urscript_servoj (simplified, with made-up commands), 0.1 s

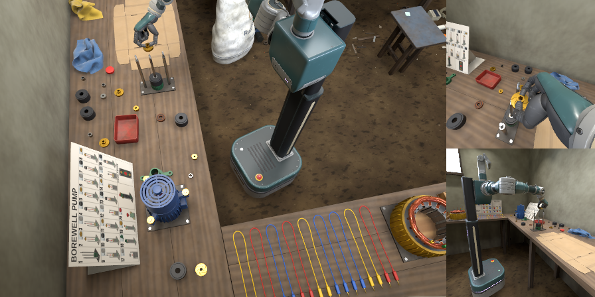R joints 106 97 -108 104 99 -44 28, 490 -412 1044, 13 49 -86, 96 -27 0, 4, tips 19 33 106, 19 59 108, 6 45 63, -10 43 56, -22 42 51. Torso joints 725. Base. Camera 678 564 2036, -22 -37 -90, -88 47 3
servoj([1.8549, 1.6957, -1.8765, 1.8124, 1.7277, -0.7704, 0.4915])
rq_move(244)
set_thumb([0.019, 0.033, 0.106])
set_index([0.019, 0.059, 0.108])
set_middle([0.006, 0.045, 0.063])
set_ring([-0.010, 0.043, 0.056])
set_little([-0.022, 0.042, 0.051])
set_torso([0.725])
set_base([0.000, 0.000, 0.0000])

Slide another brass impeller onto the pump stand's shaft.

servoj([1.8328, 1.6715, -1.8836, 1.8405, 1.6915, -0.7353, 0.5463])
rq_move(255)
set_thumb([0.020, 0.040, 0.103])
set_index([0.020, 0.051, 0.104])
set_middle([0.006, 0.045, 0.062])
set_ring([-0.010, 0.042, 0.056])
set_base([0.000, 0.000, 0.0002])
